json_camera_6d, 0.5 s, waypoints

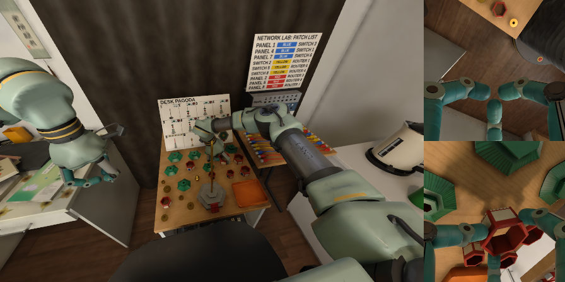R 52 94 754, 38 62 69, 88 -47 -6, 50, tips 0 -17 133, 36 21 147, -36 20 147. L -288 100 380, 0 76 66, 96 18 -21, 11, tips 0 14 132, 12 -7 132, -12 -7 132. Base. Camera 613, 0 -75 -66
{"right": {"position": [0.052, 0.094, 0.754], "rotation": [-0.290, -0.628, 0.722, 0.879, -0.473, -0.059], "gripper": 0.050, "thumb": [0.000, -0.017, 0.133], "index": [0.036, 0.021, 0.147], "middle": [-0.036, 0.020, 0.147]}, "left": {"position": [-0.288, 0.100, 0.380], "rotation": [0.275, -0.630, 0.726, 0.961, 0.181, -0.207], "gripper": 0.011, "thumb": [0.000, 0.014, 0.132], "index": [0.012, -0.007, 0.132], "middle": [-0.012, -0.007, 0.132]}, "base": [0.000, 0.000, 0.000]}

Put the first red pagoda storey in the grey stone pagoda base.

{"right": {"position": [0.028, 0.002, 0.596], "rotation": [0.252, -0.633, 0.732, 0.890, -0.146, -0.433], "gripper": 0.036, "thumb": [0.000, -0.016, 0.133], "index": [0.025, 0.019, 0.145], "middle": [-0.025, 0.018, 0.145]}, "left": {"position": [-0.288, 0.100, 0.380], "rotation": [0.275, -0.630, 0.727, 0.961, 0.182, -0.206], "gripper": 0.011, "thumb": [0.000, 0.014, 0.133], "index": [0.013, -0.007, 0.132], "middle": [-0.012, -0.007, 0.132]}, "base": [0.000, 0.000, 0.000]}
